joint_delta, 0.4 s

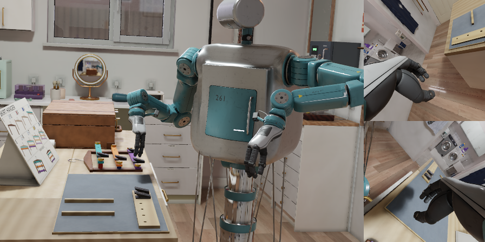R joints -29 24 30 139 60 -82 -45, 257 -321 105, 8 -7 -99, 69 72 0, 35, tips 15 22 124, 24 72 125, 6 72 125. L joints 84 70 -99 131 38 -65 75, 420 273 172, 0 1 -100, -100 0 0, 34, tips 15 -22 124, 23 -72 125, 7 -72 125. Torso joints 415. Base. Camera 1704 910 530, -81 -57 -15, -58 81 5

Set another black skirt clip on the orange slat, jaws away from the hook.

R691483277469316464624501t500499500i500500500m500500500 L500500500500500501500499t500500500i500500500m500500500 B500500500
